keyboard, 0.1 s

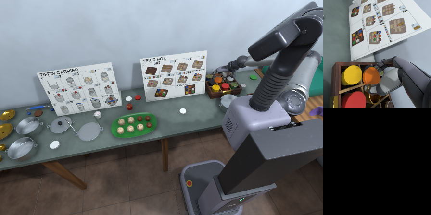R 365 799 878, 0 100 0, -78 0 62, 45, tips 13 11 105, 20 69 106, 5 68 105, -8 36 47. Base. Camera 916, -2 78 62, 100 2 0

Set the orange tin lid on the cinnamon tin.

> d4 f3 w18 x15
